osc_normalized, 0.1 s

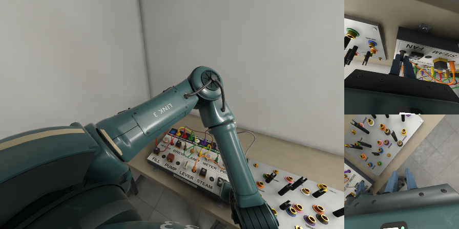R 349 -228 187, 24 -10 -97, -40 -92 -1, 22. L 399 6 67, 63 15 -76, -22 98 1, 11. Base. Head 40 34. Camera 96 57 539, 63 53 -56, 64 -76 0

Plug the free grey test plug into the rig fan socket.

[0.000, 0.000, 0.000, 0.000, 0.000, 0.000, 0.61, -0.001, -0.001, -0.016, 0.000, 0.000, 0.000, 0.99, 0.000, 0.000, 0.000, 0.000, 0.000]
